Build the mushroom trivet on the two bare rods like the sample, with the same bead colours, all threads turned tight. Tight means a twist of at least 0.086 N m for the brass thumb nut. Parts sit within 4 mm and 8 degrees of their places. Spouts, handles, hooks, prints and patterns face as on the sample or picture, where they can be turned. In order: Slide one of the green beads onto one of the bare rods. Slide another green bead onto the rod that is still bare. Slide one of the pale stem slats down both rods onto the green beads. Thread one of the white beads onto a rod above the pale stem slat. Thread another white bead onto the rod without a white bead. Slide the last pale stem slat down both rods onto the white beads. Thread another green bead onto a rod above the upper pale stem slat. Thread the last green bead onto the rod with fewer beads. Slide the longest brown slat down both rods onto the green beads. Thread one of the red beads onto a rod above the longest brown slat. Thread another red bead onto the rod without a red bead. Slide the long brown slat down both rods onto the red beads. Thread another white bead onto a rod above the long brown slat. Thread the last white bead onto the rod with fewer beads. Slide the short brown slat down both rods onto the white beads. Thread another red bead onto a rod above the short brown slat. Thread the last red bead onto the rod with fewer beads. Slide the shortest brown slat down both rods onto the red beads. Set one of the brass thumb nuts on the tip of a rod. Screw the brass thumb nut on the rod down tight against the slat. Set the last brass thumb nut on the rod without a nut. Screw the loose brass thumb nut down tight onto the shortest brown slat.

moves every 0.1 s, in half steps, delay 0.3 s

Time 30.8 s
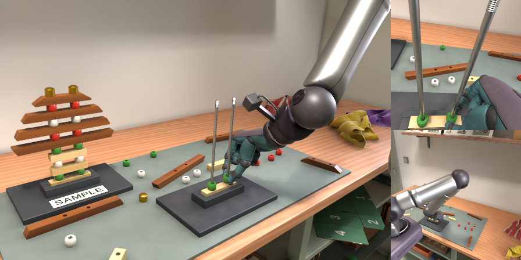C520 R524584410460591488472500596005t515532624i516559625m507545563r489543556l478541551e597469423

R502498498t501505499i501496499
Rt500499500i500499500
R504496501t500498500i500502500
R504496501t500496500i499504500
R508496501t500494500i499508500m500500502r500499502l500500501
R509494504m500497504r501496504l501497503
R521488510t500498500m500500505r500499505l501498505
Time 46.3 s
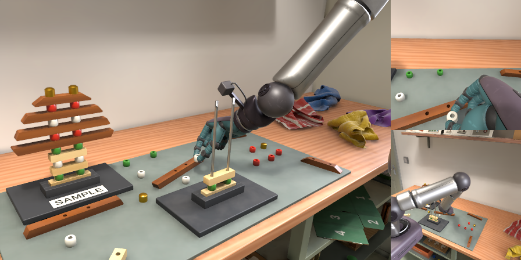C520 R508582436448584484472500596004t515533624i515561625m506544567r490540559l479540554e598470424

R508384500500550500500m500501498r499501499l500501499e463390426
R509384498500552500500e468396421
R509384494500552500500e473404418
R509384485500550500500r500502499e477410414
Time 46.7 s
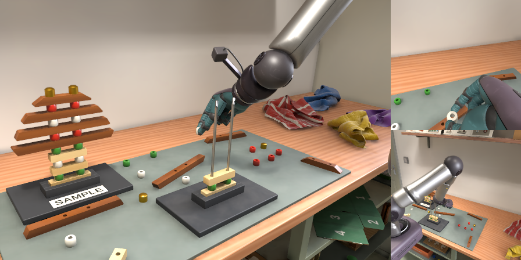C520 R509564437445584500498500600004t515534624i515561625m506544564r490541557l478541552e591451415

R509388473500550500500e481420415
R508394457500550500500
R508412436498550500500
R508434414498550500500
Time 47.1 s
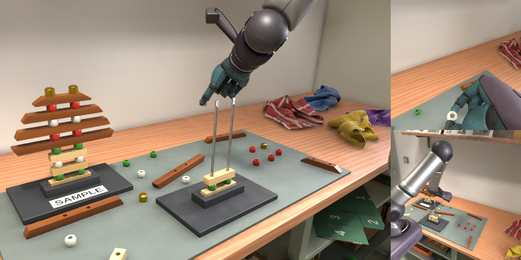C520 R510546437447584515527499596004t515534624i515561625m506545563r490542556l478542551e586435402

R509460398498550500500
R509482388500550500500
R510500384500550498500
R510514382500550498500
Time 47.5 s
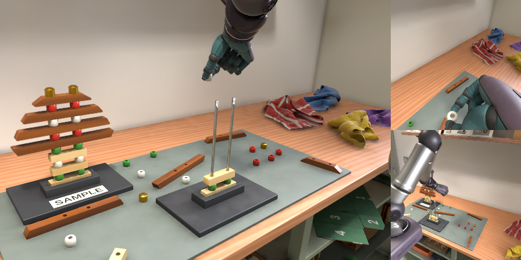C520 R512531430453583529552500586004t515534624i515561625m506545563r490543556l478542551e583425390

R508524392500548500500
R509530410500540500500
R508526438500530500500
R506518467
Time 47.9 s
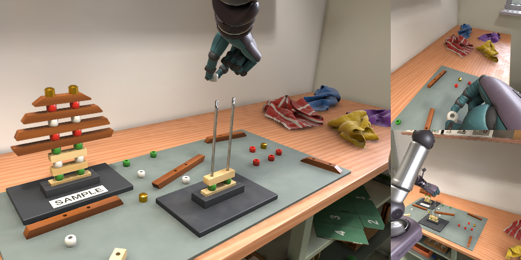C520 R513529412463584540573500568004t515534624i515561625m506545563r490543556l478542551e573425386

hold
hold
hold
hold
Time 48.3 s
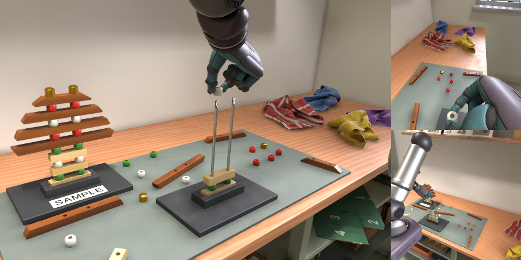C520 R514533401471584547584499554004t515534624i515561625m506545563r490543556l478542551e563430385

hold
hold
R504498501
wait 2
R502502500
R502506500498500502500
R500510502t502510498i501492498
R502512502
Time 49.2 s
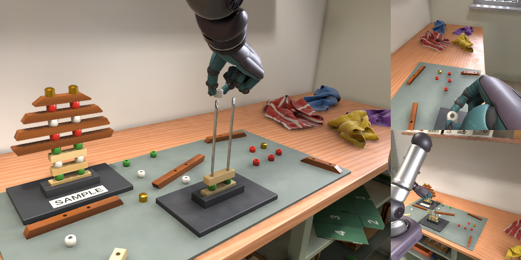C520 R515534401471584547585499553004t515534624i515561625m506545563r490543556l478542551e563430386

R502512500
R502512500
R502510498
hold
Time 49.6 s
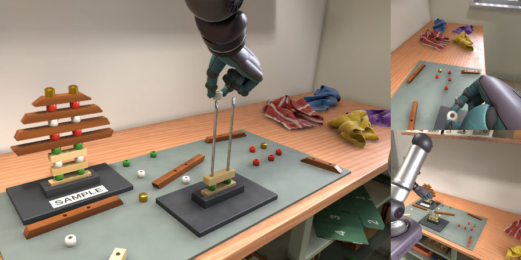C520 R514535401471584546585500553004t516534624i515562625m506545563r490543556l478542551e562431386

R504504499
hold
hold
hold
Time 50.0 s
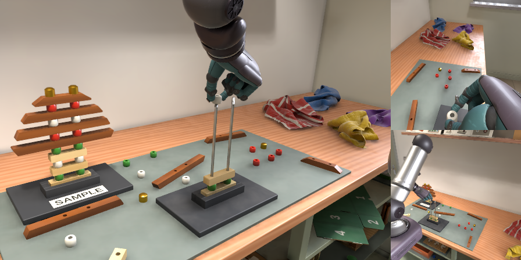C520 R514537401471584546585500553004t516534624i515562625m506545563r490543556l478542551e561432387

hold
hold
R504498501
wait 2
R504524501e485522515
R504554499
R504594501
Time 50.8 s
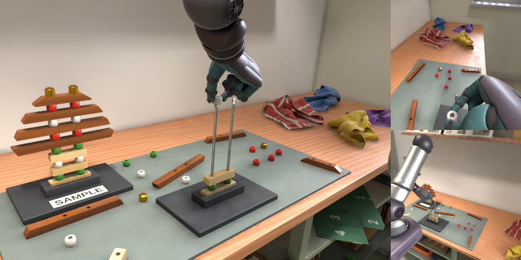C520 R514537401471584546585500553004t516534624i515562625m506545563r490543556l478542551e561432387

R502620500t500508497i501490497
R504636499
R505640497500500500500
R505626497
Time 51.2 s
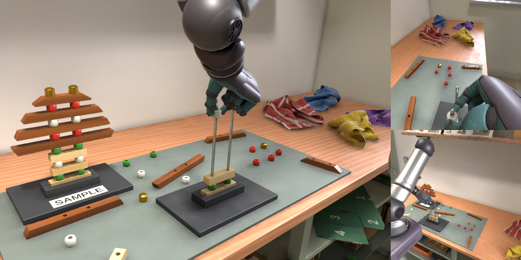C520 R514547401471584546585500553004t516534624i515562625m506545563r490543556l478542551e557437390

R504604499
R504572499
R504546501e482544509
R502524498
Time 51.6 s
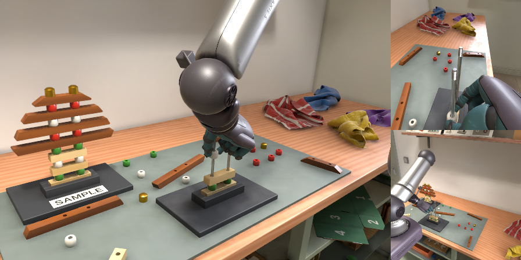C520 R514568401471584546585500553004t515534624i515562625m506545563r490543556l478542551e545453394

hold
hold
R504500501
hold
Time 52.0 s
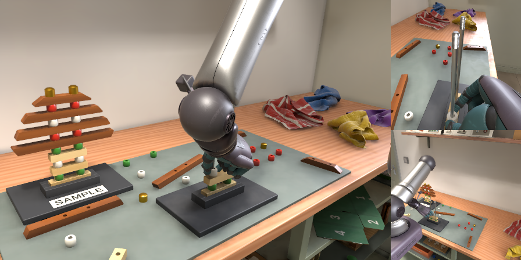C520 R515576401471584546585500553004t515534624i515562625m506545563r490543556l478542551e540461395

hold
R502498498t501505499i501495499
Rt500501500i500501500
R503496496t500498500i500502500
R503496496t500496500i500504500
R503494493t500492500i500506500m500500502r500499502l500499501
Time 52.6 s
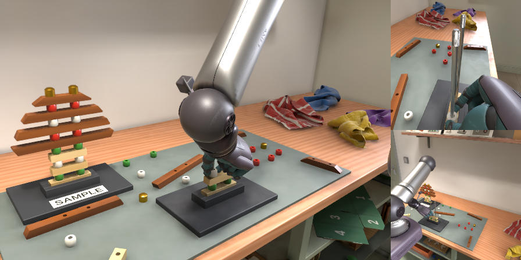C520 R515576401471584546585500553005t515534624i515562625m506545563r490543556l478542551e540462395

R504492489m500497504r500496503l500500503
R506486479500494500500i500503500m500498508r500499505l500499504
R504480466500488500500m500499507r500499504l501497504
R499472451498478498500m500501506r500501505l501498505
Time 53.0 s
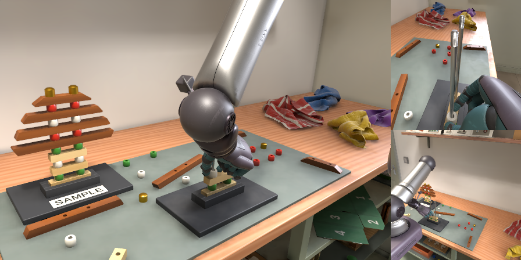C520 R515576400471584546585500553011t515529624i515566625m506545563r490543556l478542551e540462395

R487468439496470497500m500501504r500499505
R471472429496460497500
R452478428496456497500r500500502l500500502
R436488431496452497500r500500501
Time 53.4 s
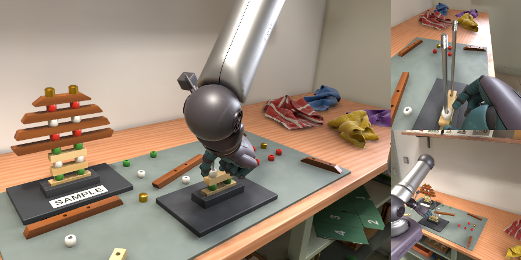C520 R515573396469584544582500557016t515525624i515569625m506543571r490541562l478539556e540459393

R424496437497452495500r500500501
R417506446497452495500
R412512451497452495500
R410520461497450495500e477522483
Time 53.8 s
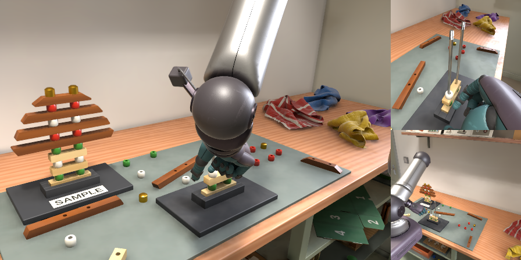C520 R508570384462586535567500574016t515525624i516569625m506543574r490540565l478539560e537456387

R409526467497450495500e478526488
R407530472497450495500e479530492
R407534476499450496500
R406536480499452496500
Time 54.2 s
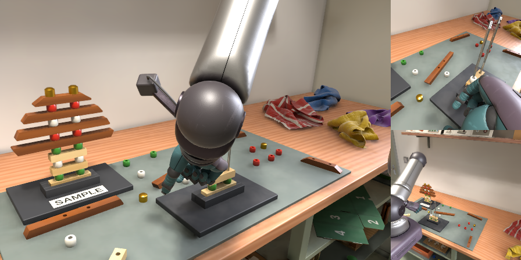C520 R494571376457587522546500589016t515525624i516569625m506543574r490540566l478539560e533458383

R406536482499452496500
R403536484499452496500
R407536485501452496500
R417532486501456496500
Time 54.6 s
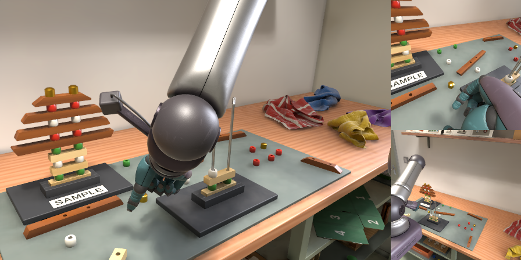C520 R478577371455589509520500598016t515525624i516569625m506543574r490540566l478539560e529462381

R433524489500464498500
R458514494
R480506498500488500500
hold
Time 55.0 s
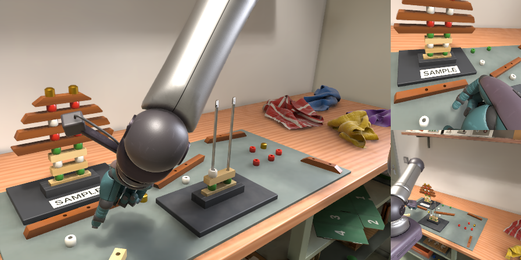C520 R463583368457590498494500600016t515525624i516569625m506543574r490540566l478539560e526468380

hold
hold
hold
R490510498
